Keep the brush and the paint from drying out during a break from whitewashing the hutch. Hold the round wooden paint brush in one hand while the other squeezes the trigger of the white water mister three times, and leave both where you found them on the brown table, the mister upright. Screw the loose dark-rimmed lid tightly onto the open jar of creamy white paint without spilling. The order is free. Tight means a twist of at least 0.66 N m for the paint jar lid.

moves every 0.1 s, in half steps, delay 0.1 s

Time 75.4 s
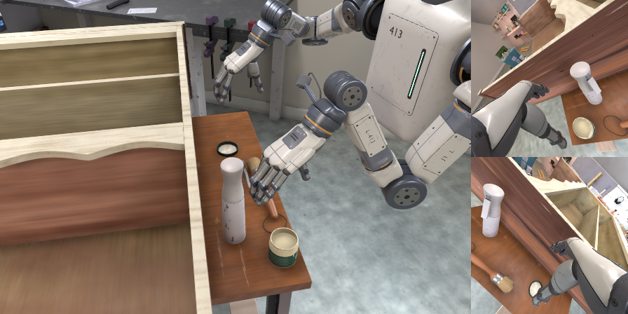C539 R501621473501600500408501461096t515488623i521606624m504606625r487607622l472604602e558600533 L520623386500600499592500539096t515512623i521394624m504394625r487393622l472396602e582628391

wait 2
Ri501500500r500489501l500498501
Ri502500500m501500500r500458494l502476507
Rm502500500r502437467l506446496
Rm502500500r503452448l507440467
Ri501500500l505464455
Rl501491467
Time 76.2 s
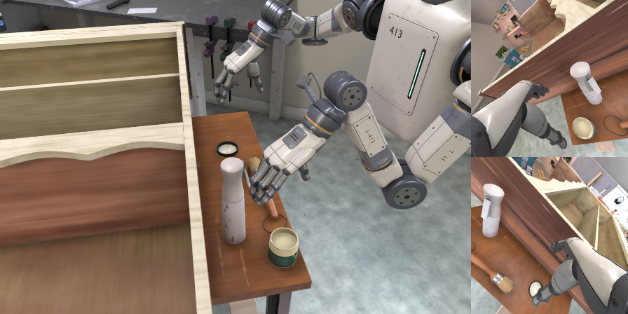C539 R501621473501600500408501461096t515488623i523606624m506606625r489542589l477547595e558600533 L520623386500600499592500539096t515512623i521394624m504394625r487393622l472396602e582628391

Rl500501485
Rr500500498l500501496
Rr500500496l500501497
Rr500500498 Li501500500r500511501l500502501
Rr500500498 Li502500500m501500500r500542494l502524507
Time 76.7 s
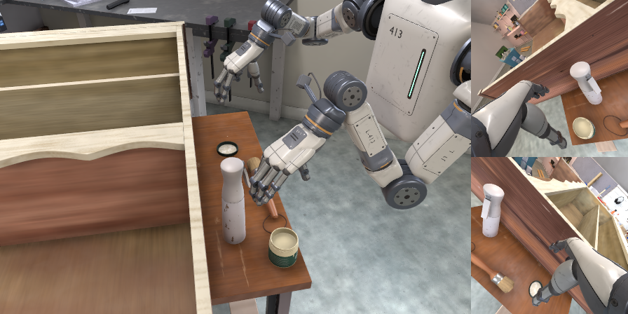C539 R501621473501600500408501461096t515488623i524605624m506606625r490540568l478539560e558600533 L520623386500600499592500539096t515512623i521394624m504394625r487394622l472396602e582628391

Li502500500m502500500r502563467l506554496
Lr503548448l507560467
Ll504536455
Ll501509467
Ll500499488
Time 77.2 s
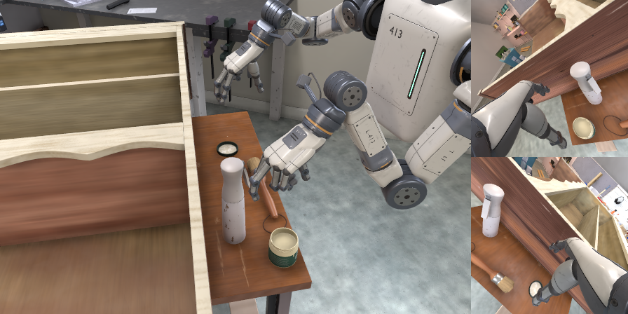C539 R501621473501600500408501461096t515488623i524605624m506606625r490540567l478539559e558600533 L520623386500600499592500539096t515512623i523394624m506394625r490460574l479463575e582628391

Lr500500495l501500495
Ll501499496
L499506501501502499500r500500498
L494512503503508500500r500500499
L490520505506512500500e512504489
